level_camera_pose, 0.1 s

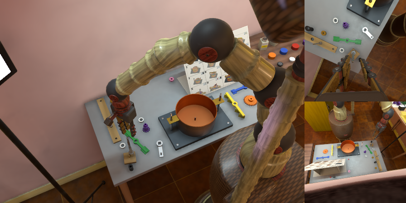R -171 1035 641, 1 100 0, 79 -1 -61, 31. Camera 2067, -5 79 61, 100 7 0
R457759410501600500579499439031

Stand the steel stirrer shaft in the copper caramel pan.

R454759410500600500580500440031
